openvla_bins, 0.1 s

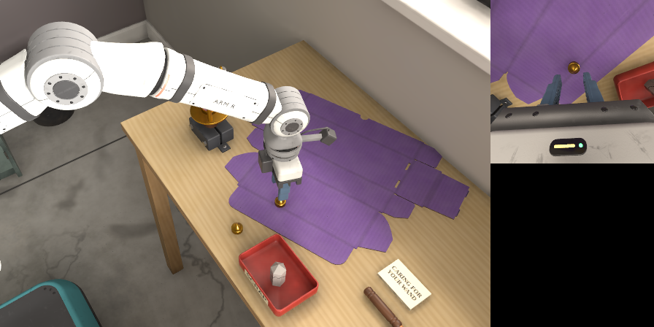R 73 48 1065, 1 62 78, 24 76 -60, 36. Camera 926, -1 -62 -78

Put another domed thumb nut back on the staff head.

128 129 129 128 128 128 84
